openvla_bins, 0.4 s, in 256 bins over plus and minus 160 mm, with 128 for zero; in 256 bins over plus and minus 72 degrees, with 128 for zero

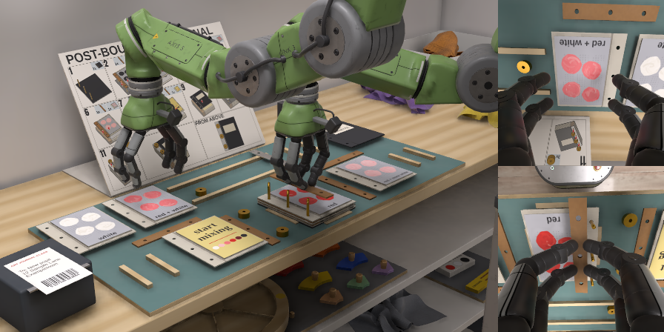R 93 23 1373, 2 92 38, -74 27 -62, 5, tips 19 -10 146, 18 10 145, -18 11 146, -18 -13 147. L -179 9 1404, 2 92 38, -74 27 -62, 76, tips 18 46 147, 18 -46 147, -18 -45 147, -18 46 147. Base. Camera 626, -2 -92 -38

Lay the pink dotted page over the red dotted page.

112 130 126 128 128 128 0 128 128 128 128 128 128 128 128 128 128 128 128 128 128 128 128 128 128 154 128 128 128 128 128 128 128 128 128 128 128 128 128 128 128
